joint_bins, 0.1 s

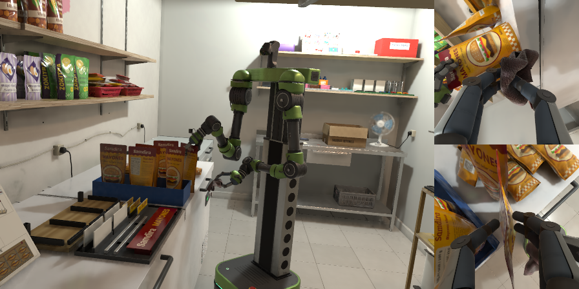R joints -27 4 130 -33 -95 168, 476 -167 1071, 11 -51 -86, -98 -21 0, 22, tips 0 -20 145, 12 18 147, -12 19 147. L joints -83 -18 107 -49 -89 50, 327 -67 916, 94 -31 -14, 4 51 -86, 0, tips 0 11 145, 12 -7 147, -12 -5 147. Torso joints 680. Base. Camera 1457 1576 1477, -55 -82 -17, -83 55 6

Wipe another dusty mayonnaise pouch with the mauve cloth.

128 128 128 128 128 128 25 128 129 128 128 127 128 128 127 128 128 128 128 128 128 128 0 128 128 128 128 128 128 128 128 128 128 128 128 128
